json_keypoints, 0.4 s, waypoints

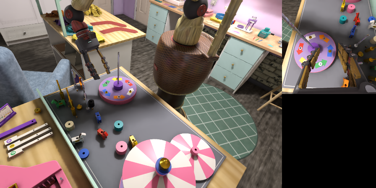R 595 158 148, -32 53 -79, 86 51 -1, 58. Camera 638 780 618, -29 -66 -70, -95 29 12
{"arm": {"points": [632.9, 94.3, 242.1, 561.2, 138.1, 147.9, 628.8, 177.8, 147.5]}}

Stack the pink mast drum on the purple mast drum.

{"arm": {"points": [651.6, 274.4, 242.1, 569.7, 291.6, 147.5, 619.9, 351.9, 147.6]}}
